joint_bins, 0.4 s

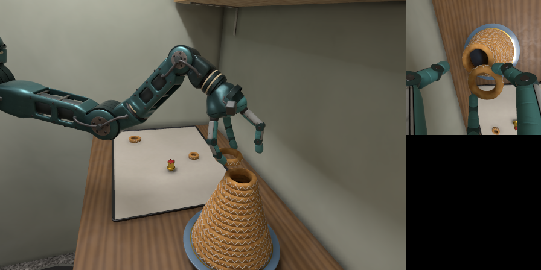R joints 54 73 65 -17 -78 -167, 445 -577 302, 11 -35 -93, -28 89 -37, 79, tips 0 -54 152, 39 22 156, -39 22 156. Torso joints 612. Base. Camera -3 -859 583, 68 60 -43, 68 -73 7

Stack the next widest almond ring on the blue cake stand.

137 143 79 133 163 131 110 128 128 128 128 128 128 128 128 128 128 128 128 128
